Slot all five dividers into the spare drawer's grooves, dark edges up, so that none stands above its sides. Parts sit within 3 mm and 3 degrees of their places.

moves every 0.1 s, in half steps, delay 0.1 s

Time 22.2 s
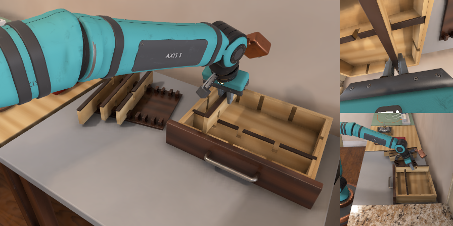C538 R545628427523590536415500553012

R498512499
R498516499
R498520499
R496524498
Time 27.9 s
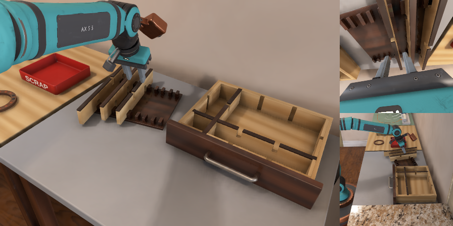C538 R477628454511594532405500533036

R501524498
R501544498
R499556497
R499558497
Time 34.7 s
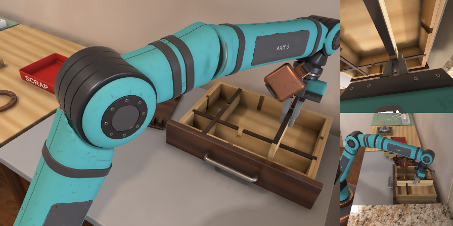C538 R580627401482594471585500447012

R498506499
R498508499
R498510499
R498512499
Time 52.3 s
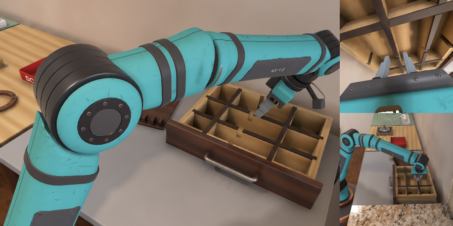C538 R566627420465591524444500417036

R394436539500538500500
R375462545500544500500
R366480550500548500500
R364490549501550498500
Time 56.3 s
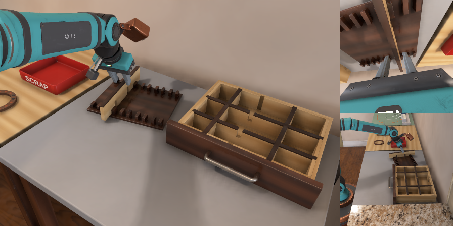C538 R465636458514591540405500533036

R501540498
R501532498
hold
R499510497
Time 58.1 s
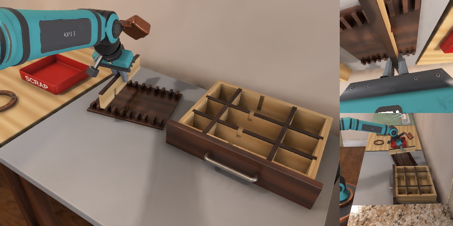C538 R467624458514591540406499533012

R589410459500506500500
R619446450500508500500
R634470441501510498500
R640488438499510497500
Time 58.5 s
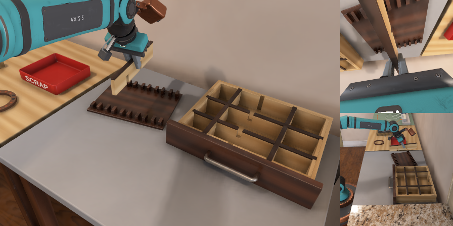C538 R485615450515591540407499537012

R643494437499510497500
R643496437501510498500
R645498438500510500500
R645498438500510500500
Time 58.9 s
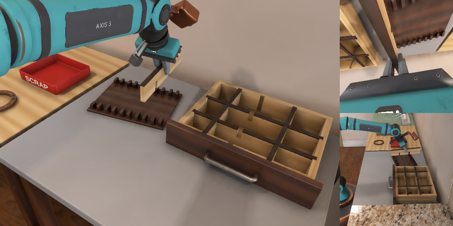C538 R507615440517591539409499542012

R646498436498510499500
R646498436499510497500
R644498435499510497500
R643498437501510498500
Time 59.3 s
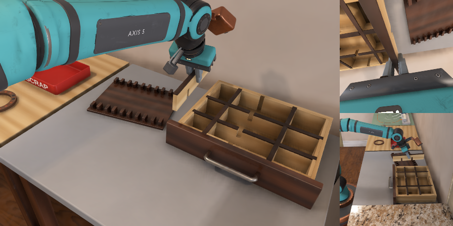C538 R527615432519591538411499546012

R643500437501512498500
R640504438501510498500
R634512441498510499500
R612526450498508499500
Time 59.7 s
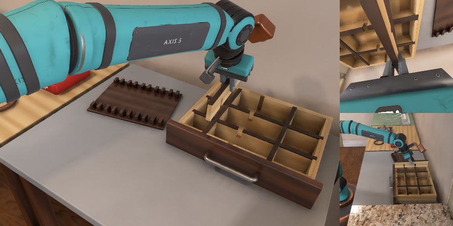C538 R552616421521591537414499551012

R586538462
R552544477501504498500
R527544487
R509536496
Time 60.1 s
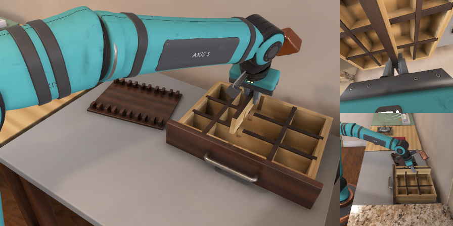C538 R561623418522590536415499553012

R501528498
R498518499
R496512498
R496506498
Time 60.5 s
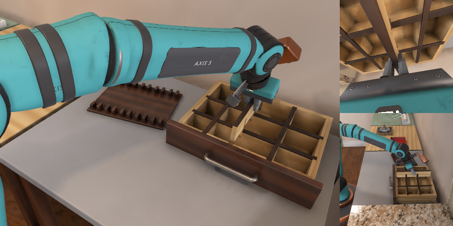C538 R561627418522590536415500553012

hold
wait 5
R496496500
hold
hold
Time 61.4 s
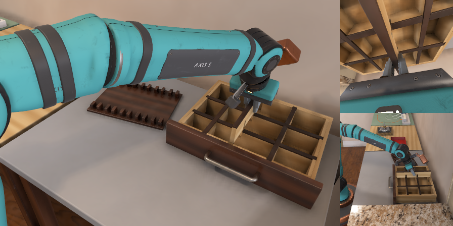C538 R561627418522590536415500553012

hold
hold
R496500498
R497502496
R497506496
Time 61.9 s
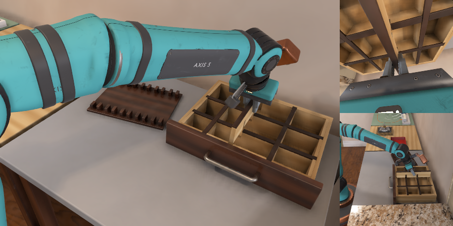C538 R561628418522590536415500553012

R498508499
R498510499
R498512499
R498516499
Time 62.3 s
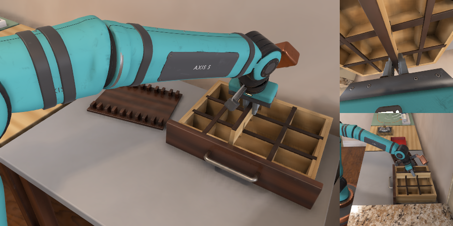C538 R561630417522590536415500553012

R498520499
R496524498
R496530498
R496534498
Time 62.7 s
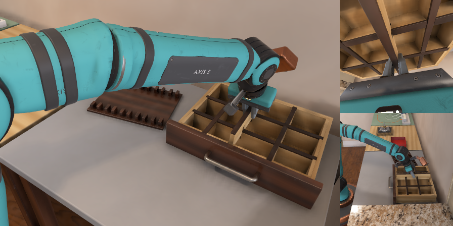C538 R561634417522590536415500553012

R498536499
R498532499
R498530499
R498524499
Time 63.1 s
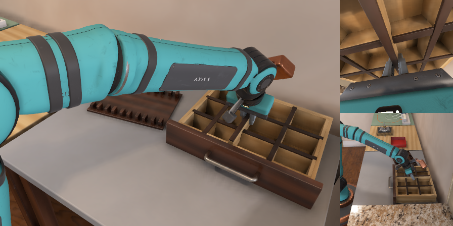C538 R561639417522590536415500553012

R498518499
R498510499
hold
hold
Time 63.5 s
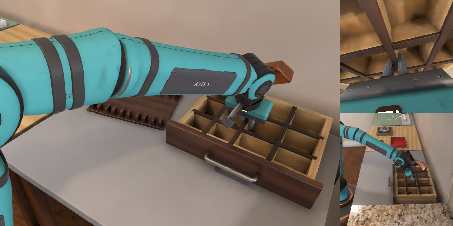C538 R561642417522590536415500553012

hold
R498498499500500500524
hold
hold
hold
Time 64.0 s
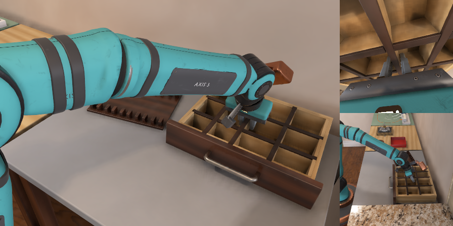C538 R561642417522591536415499553036

hold
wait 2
R496486498
R496472498
R496448498
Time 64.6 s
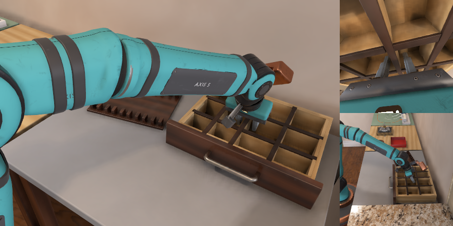C538 R561642417522591536415499553036

R496426498
R495402497
R488384492
R476376481
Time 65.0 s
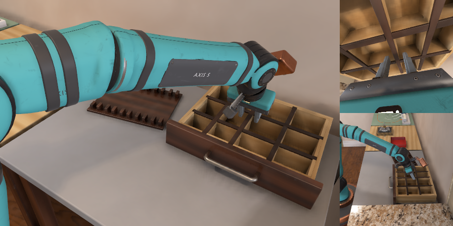C538 R560631417522591536415499553036

R465376471500500500540
R457392465500500500540
R455410464500500500540
R462434468500500500540
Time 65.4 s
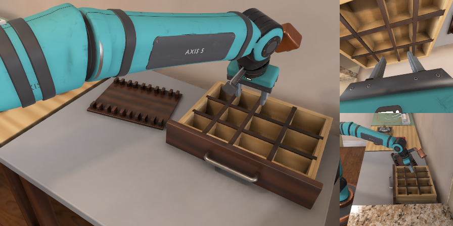C538 R555611412522591536415499553087

R470452476500500500523
R481470484
hold
hold
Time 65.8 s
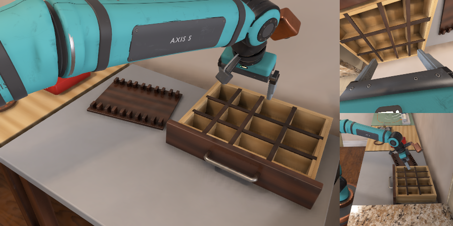C538 R551605410522591536415499553110

hold
hold
hold
hold
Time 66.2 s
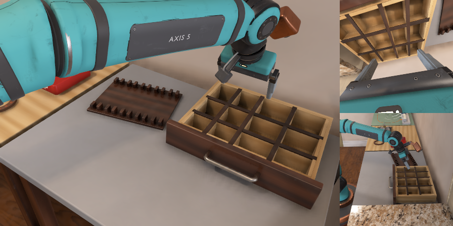C538 R551605409522591536415499553110

hold
hold
hold
hold
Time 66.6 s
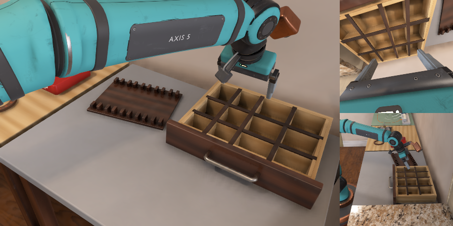C538 R551605409522591536415499553110

done
